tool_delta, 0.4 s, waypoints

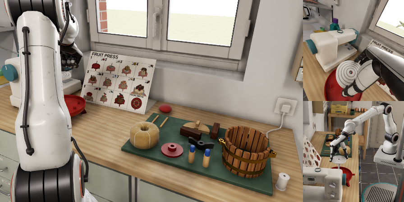R -425 350 1023, -33 94 2, -1 -2 100, 84, tips 22 -7 177, 21 132 181, 9 64 89, -15 61 80, -31 60 72. Base. Camera 582, 1 42 91, 100 -3 0

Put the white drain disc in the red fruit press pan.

R467497591500500500484t500529503i500484502m500500500r500500500l501499500 B500500500
